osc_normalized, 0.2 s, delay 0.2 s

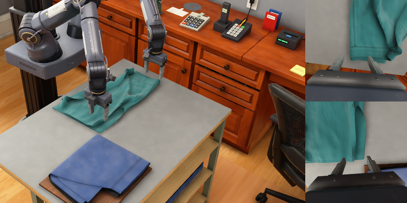R 516 -321 73, 1 0 -100, 100 -3 1, 65. L 550 82 72, 0 0 -100, -100 4 0, 73. Base. Camera 1327 -1359 1189, -37 69 -62, 86 51 6

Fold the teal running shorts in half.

[-0.019, -0.003, -0.076, 0.000, 0.000, 0.000, -0.18, 0.002, -0.007, -0.079, 0.000, 0.000, 0.000, -0.33, 0.000, 0.000, 0.000]
